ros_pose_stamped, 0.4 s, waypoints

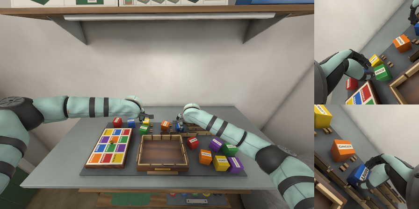R 636 -106 60, 0 1 -100, 99 11 0, 41, tips 13 12 104, 20 65 105, 5 66 105. L 591 118 129, 4 0 -100, -100 -5 -4, 17, tips 13 -24 105, 20 -54 105, 5 -54 105. Base. Camera 159 5 539, 83 5 -56, 6 -100 -1
right_pose: {position: {x: 0.6360, y: -0.1064, z: 0.0597}, orientation: {x: -0.668, y: -0.744, z: -0.003, w: 0.002}}
right_gripper: {position: 0.0413}
right_thumb: {thumb_x: 0.0127, thumb_y: 0.0115, thumb_z: 0.1042}
right_index: {index_x: 0.0201, index_y: 0.0653, index_z: 0.1053}
right_middle: {middle_x: 0.0053, middle_y: 0.0656, middle_z: 0.1049}
left_pose: {position: {x: 0.5906, y: 0.1184, z: 0.1295}, orientation: {x: -0.723, y: 0.690, z: -0.015, w: 0.014}}
left_gripper: {position: 0.0171}
left_thumb: {thumb_x: 0.0128, thumb_y: -0.0243, thumb_z: 0.1047}
left_index: {index_x: 0.0198, index_y: -0.0541, index_z: 0.1052}
left_middle: {middle_x: 0.0053, middle_y: -0.0539, middle_z: 0.1054}
base: {forward: 0.0000, left: 0.0000, turn_left: 0.000}

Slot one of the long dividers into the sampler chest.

right_pose: {position: {x: 0.6547, y: -0.1057, z: 0.0627}, orientation: {x: -0.668, y: -0.744, z: -0.003, w: 0.002}}
right_gripper: {position: 0.0261}
right_thumb: {thumb_x: 0.0138, thumb_y: 0.0232, thumb_z: 0.1035}
right_index: {index_x: 0.0191, index_y: 0.0583, index_z: 0.1042}
right_middle: {middle_x: 0.0052, middle_y: 0.0597, middle_z: 0.1042}
left_pose: {position: {x: 0.5905, y: 0.1184, z: 0.1295}, orientation: {x: -0.723, y: 0.690, z: -0.015, w: 0.014}}
left_gripper: {position: 0.0165}
left_thumb: {thumb_x: 0.0127, thumb_y: -0.0251, thumb_z: 0.1042}
left_index: {index_x: 0.0198, index_y: -0.0542, index_z: 0.1052}
left_middle: {middle_x: 0.0053, middle_y: -0.0531, middle_z: 0.1050}
base: {forward: -0.0001, left: 0.0000, turn_left: 0.000}
